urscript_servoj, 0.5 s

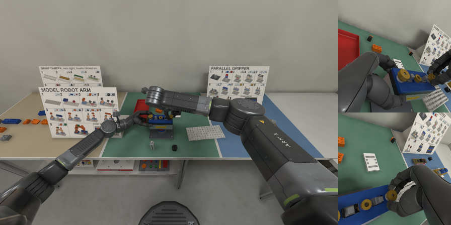R joints 79 5 -87 78 45 -106 113, 526 -9 989, 0 0 -100, 71 -71 0, 19, tips 12 27 125, 24 62 126, 6 61 126, -9 40 63, -21 39 57. L joints 31 41 -45 86 110 -25 13, 527 105 953, 0 -94 -34, -100 0 0, 53, tips 15 -13 124, 24 -81 126, 6 -81 125, -10 -43 56, -22 -42 51. Torso joints 377. Base. Head 0 45. Camera 75 3 1471, 71 0 -71, 0 -100 0
servoj([1.3716, 0.0843, -1.5229, 1.3604, 0.7824, -1.8447, 1.9768]) # right
rq_move(204) # right
set_thumb([0.012, 0.027, 0.125]) # right
set_index([0.024, 0.062, 0.126]) # right
set_middle([0.006, 0.061, 0.126]) # right
set_ring([-0.009, 0.040, 0.063]) # right
set_little([-0.021, 0.039, 0.057]) # right
servoj([0.5329, 0.7124, -0.7783, 1.5096, 1.9154, -0.4284, 0.2294]) # left
rq_move(115) # left
set_thumb([0.015, -0.013, 0.124]) # left
set_index([0.024, -0.081, 0.126]) # left
set_middle([0.006, -0.081, 0.125]) # left
set_ring([-0.010, -0.043, 0.056]) # left
set_little([-0.022, -0.042, 0.051]) # left
set_torso([0.377])
set_base([0.000, 0.000, 0.0000])
set_head([0.0009, 0.7844])

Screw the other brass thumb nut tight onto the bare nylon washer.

servoj([1.4093, 0.3776, -1.5825, 1.6481, 0.8110, -1.2482, 1.2290]) # right
rq_move(241) # right
set_thumb([0.015, 0.030, 0.124]) # right
set_index([0.023, 0.056, 0.126]) # right
set_middle([0.007, 0.062, 0.125]) # right
set_ring([-0.010, 0.040, 0.066]) # right
set_little([-0.021, 0.039, 0.060]) # right
servoj([0.5338, 0.7140, -0.7777, 1.5104, 1.9160, -0.4298, 0.2299]) # left
rq_move(154) # left
set_thumb([0.016, -0.028, 0.122]) # left
set_index([0.023, -0.074, 0.124]) # left
set_middle([0.006, -0.073, 0.123]) # left
set_little([-0.021, -0.041, 0.052]) # left
set_base([0.000, 0.000, 0.0005])
set_head([-0.0004, 0.7844])
